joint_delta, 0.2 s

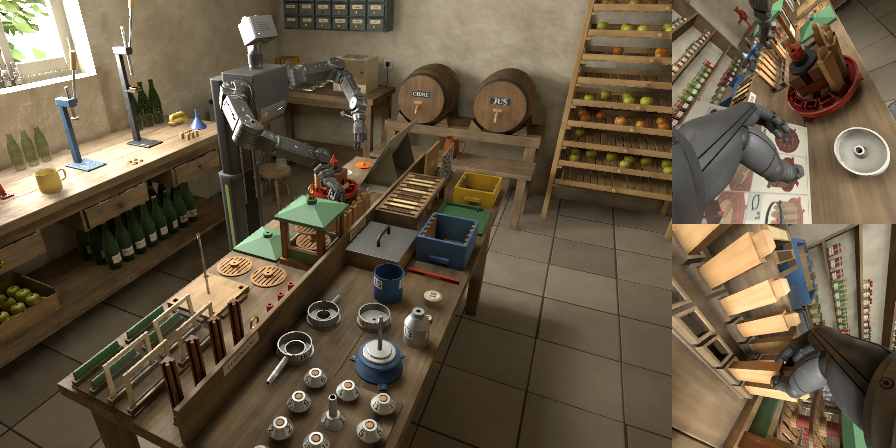R joints 74 46 -104 89 28 -65 60, 592 -308 118, 1 -47 -88, 100 1 0, 11, tips 12 27 104, 19 51 105, 4 50 105, -8 33 49, -18 33 44. L joints 99 73 -124 116 100 -32 -31, 431 244 179, 0 0 -100, -48 88 0, 47, tips 12 -9 105, 20 -68 105, 5 -69 106, -8 -34 56, -18 -33 50. Torso joints 839. Base. Camera 1334 -1715 907, -41 78 -47, 89 46 -2

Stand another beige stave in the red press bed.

R517509507523514484485489t502519493i499490497m500490495r500501498l500501499 L500500500500500500500501t500500500i500500500r500500500l500500500 B500500500
